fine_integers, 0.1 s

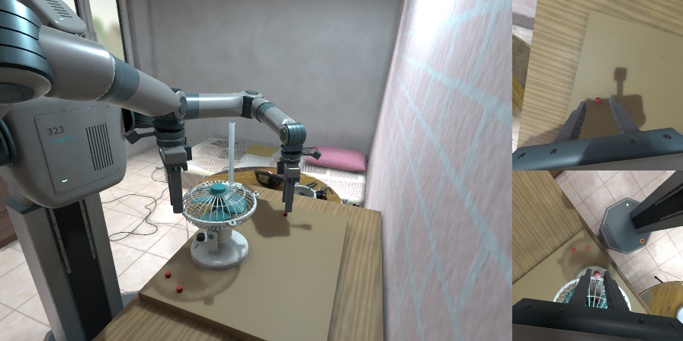R 384 70 214, 0 0 -100, -82 57 0, 30. L 530 448 77, 0 0 -100, 56 -83 0, 56. Base. Camera 889 -386 611, -46 79 -41, 85 52 3
38390,7042,21386,-14599,27808,-47,2980,53008,44798,7719,-30029,-9174,-37,5574,0,0,0

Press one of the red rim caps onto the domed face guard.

38433,7036,21507,-14595,27815,-47,3346,53020,44815,7709,-30028,-9175,-34,5574,-13,-7,-2
